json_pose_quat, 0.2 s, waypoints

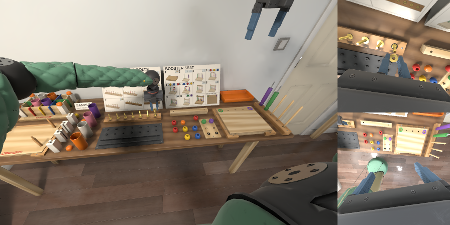R 490 -556 524, 0 0 -100, 0 -100 0, 110. L 762 -214 89, -1 0 -100, -30 -95 0, 23. Base. Camera 138 -41 620, 69 -30 -66, -40 -92 0
{"right": {"position": [0.490, -0.556, 0.524], "rotation": [0.001, -1.000, 0.000, 0.001], "gripper": 0.110}, "left": {"position": [0.762, -0.214, 0.089], "rotation": [0.000, -0.988, 0.153, 0.003], "gripper": 0.023}, "base": [0.000, 0.000, 0.000]}

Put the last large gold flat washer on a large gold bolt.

{"right": {"rotation": [0.000, -1.000, 0.000, 0.001]}, "left": {"position": [0.773, -0.218, 0.083], "rotation": [0.000, -0.989, 0.149, 0.000], "gripper": 0.000}, "base": [-0.001, 0.000, 0.000]}
